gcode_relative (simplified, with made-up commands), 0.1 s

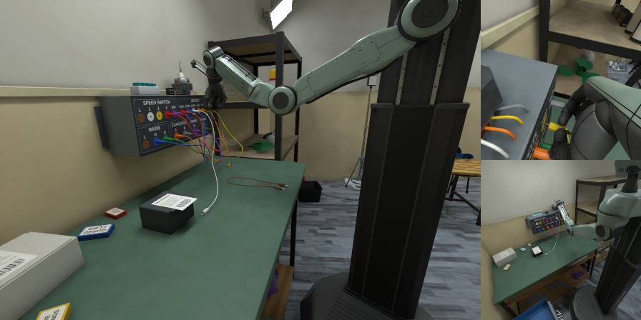R 195 -763 1111, 24 -35 -90, -95 -27 -15, 0, tips 22 42 129, 25 67 131, 8 55 75, -13 52 67. Base. Camera 868 90 1173, -69 -67 -28, -69 73 -3

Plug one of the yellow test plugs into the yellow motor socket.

G91 G1 X0.6 Y-2.0 Z0.9 A0.0 B0.0 C0.0 S0.4
M100 (thumb) 0.0 4.0 -2.0
M100 (index) 0.1 -3.1 -1.8
M100 (middle) 0.0 0.0 1.0
